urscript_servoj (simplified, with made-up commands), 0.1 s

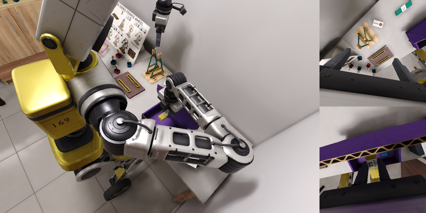R joints 84 44 -93 131 82 -88 81, 307 -130 147, -1 -1 -100, 12 -99 1, 24. L joints 99 41 -82 96 99 -104 11, 455 180 302, 0 0 -100, -71 -71 0, 110. Torso joints 340. Base. Camera 3 -394 783, 38 40 -83, 83 -55 11
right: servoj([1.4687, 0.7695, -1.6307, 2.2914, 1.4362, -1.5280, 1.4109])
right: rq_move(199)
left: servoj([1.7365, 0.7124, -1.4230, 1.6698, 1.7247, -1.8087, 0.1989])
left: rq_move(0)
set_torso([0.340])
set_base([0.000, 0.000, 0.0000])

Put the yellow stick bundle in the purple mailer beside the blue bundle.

right: servoj([1.3630, 0.7600, -1.7068, 2.2553, 1.2740, -1.4585, 1.3941])
right: rq_move(217)
set_base([0.000, 0.000, -0.0001])
